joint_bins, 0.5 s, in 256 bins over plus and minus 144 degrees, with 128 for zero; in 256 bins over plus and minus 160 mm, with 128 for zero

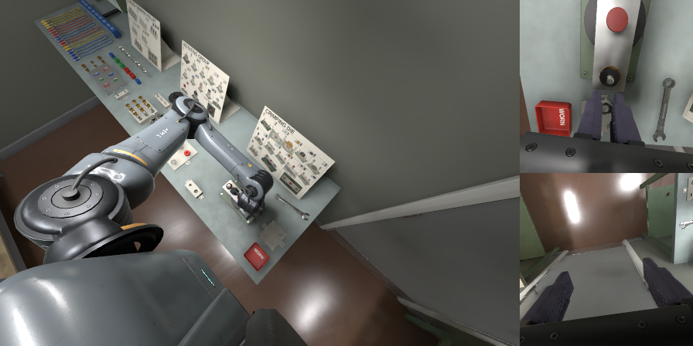R joints 4 136 -4 108 -73 44 112, 355 -504 611, 0 0 -100, 0 100 0, 94. L joints 60 37 -105 119 -72 -37 75, 264 146 155, 1 0 -100, 100 -9 1, 16. Torso joints 684. Base. Head 45 69. Camera 199 39 931, 26 26 -93, 71 -71 0

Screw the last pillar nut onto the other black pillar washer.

128 128 128 128 128 128 128 255 128 132 129 130 128 128 140 34 129 128 128 128 128 128
